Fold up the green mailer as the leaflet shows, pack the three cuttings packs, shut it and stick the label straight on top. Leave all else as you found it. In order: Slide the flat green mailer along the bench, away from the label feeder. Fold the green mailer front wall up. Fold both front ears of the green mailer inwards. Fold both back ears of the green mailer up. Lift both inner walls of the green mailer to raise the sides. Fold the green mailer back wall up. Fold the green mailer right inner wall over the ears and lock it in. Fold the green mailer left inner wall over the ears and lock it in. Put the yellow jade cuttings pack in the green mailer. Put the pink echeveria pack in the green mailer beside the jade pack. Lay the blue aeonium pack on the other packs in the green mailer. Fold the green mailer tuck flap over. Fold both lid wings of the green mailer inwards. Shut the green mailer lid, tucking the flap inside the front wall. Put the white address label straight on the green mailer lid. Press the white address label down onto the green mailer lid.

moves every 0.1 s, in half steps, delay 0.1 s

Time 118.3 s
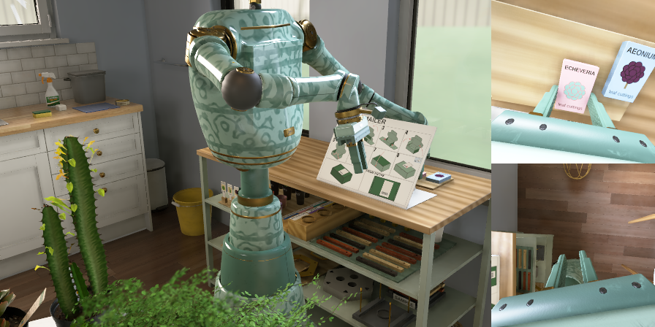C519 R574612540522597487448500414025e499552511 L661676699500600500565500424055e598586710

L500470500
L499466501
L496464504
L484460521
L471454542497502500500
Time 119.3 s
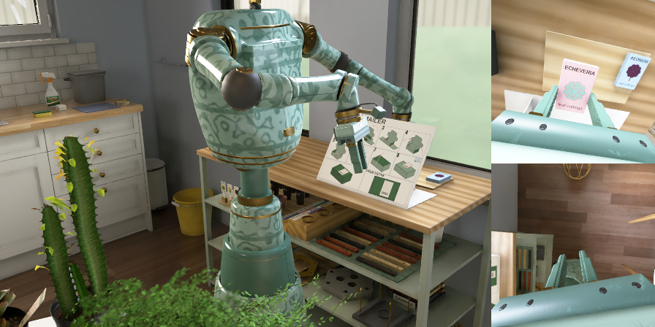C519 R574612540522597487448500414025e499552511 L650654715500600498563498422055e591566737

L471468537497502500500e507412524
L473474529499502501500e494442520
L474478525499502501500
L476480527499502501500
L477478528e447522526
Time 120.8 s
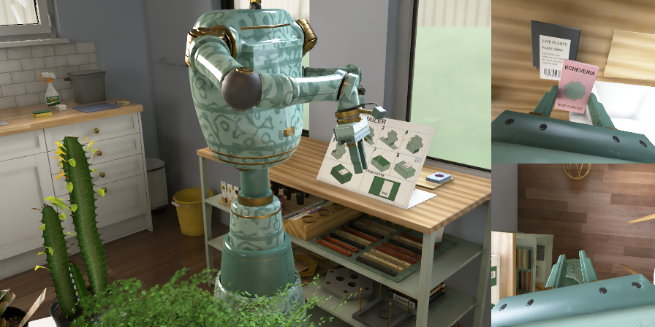C519 R574612540522597487448500414025e499552511 L606635747501600495554495416055e536575746

L402520532501506501500e417526456
L402522529501506501500e425526447
L401524528501506501500e431530439
L402526526503506500500e435520440
L404526528503506500500e438506449
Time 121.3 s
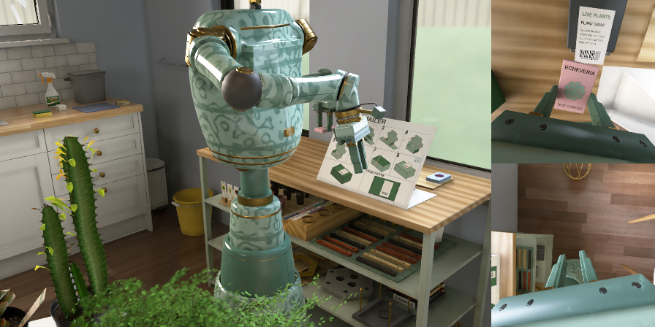C519 R574612540522597487448500414025e499552511 L579640756500600496549496413055e514584731

L405524529504506501500e444500451
L406524530504506501500e449498454
L416520526504506499500e459498459
L433516521504506499500e469496469
L462508512e485498484
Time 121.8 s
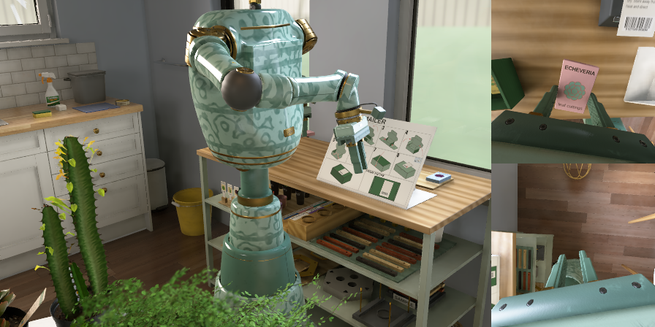C519 R574612540522597487448500414025e499552511 L554646763501600499544499410055e499585718

hold
hold
L501500499
B499500502
B491503512
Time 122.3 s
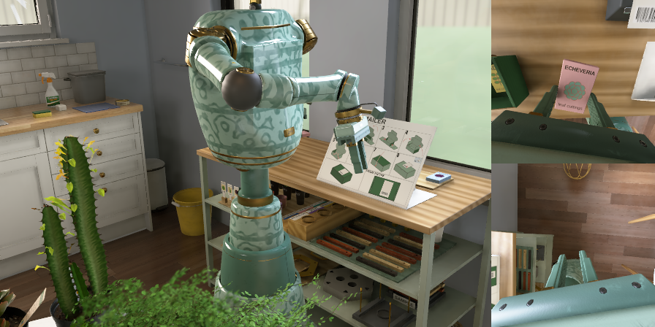C519 R574612540522597487448500414025e499552511 L551647764500600500543500410055e497585716

B479507529
B469509543
B465510549
B468509545
B477507533
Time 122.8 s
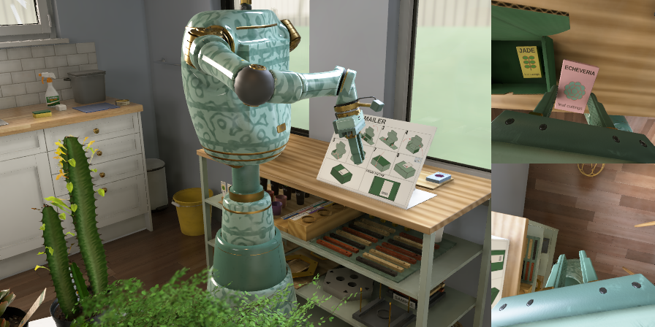C519 R577611562524597490460500408025e506552521 L524647781500600500555500416055e481585724

B489503516
B493504512
B486508522
B476513537
B471515545
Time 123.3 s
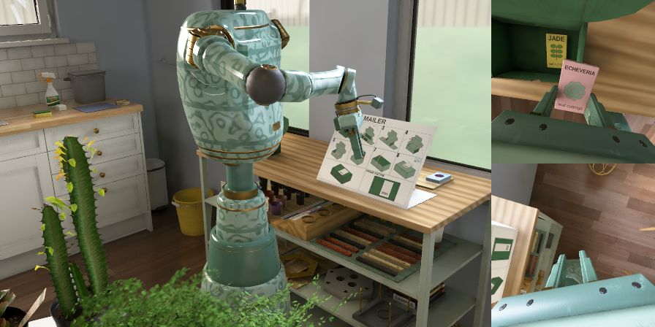C519 R580613575524597492469500405025e511552530 L508647789500600501562501422055e467585730

B471515545
B476512537
B485508523
hold
hold
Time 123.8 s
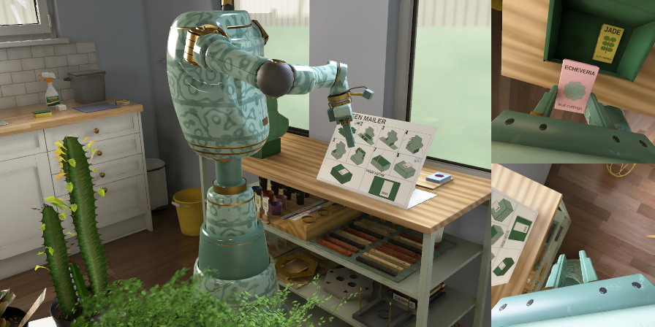C519 R579612599525597495481500402025e519552546 L480647802501600500572500430055e447585737

hold
hold
hold
hold
hold
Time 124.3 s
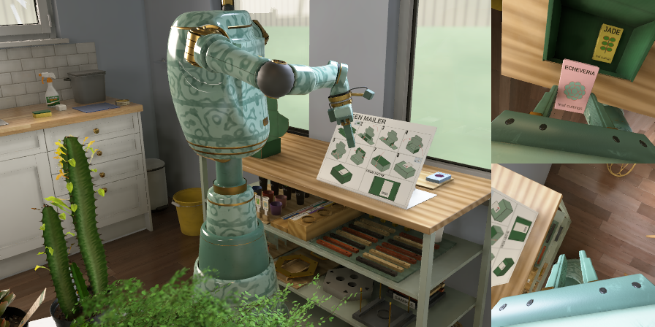C519 R579612599525597495481500402025e519552546 L481647802500600500572500430055e447585737

hold
L521506527
L543514555500502500500
L557524573
L559534577e564524574
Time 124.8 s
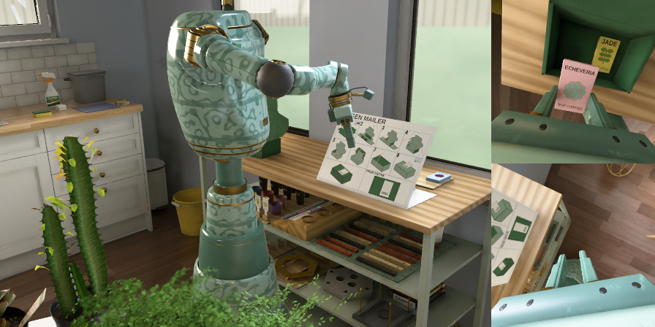C519 R579612599525597495481500402025e519552546 L487649809500600500571500430055e451586744

L543562553e568534546
L522590526
L510596510
L506586506
L501562501
